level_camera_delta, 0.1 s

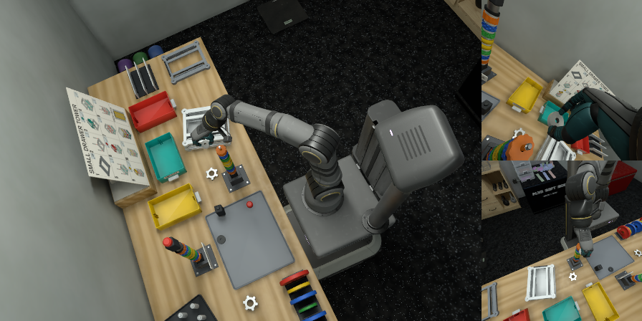R -308 1157 544, 0 100 0, -99 0 -13, 14, tips 13 22 104, 13 59 106, 6 38 54. Base. Camera 2268, -15 92 37, 99 16 0

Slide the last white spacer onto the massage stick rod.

R535487498500513500487t501507498i501493499m500500500 B500500500
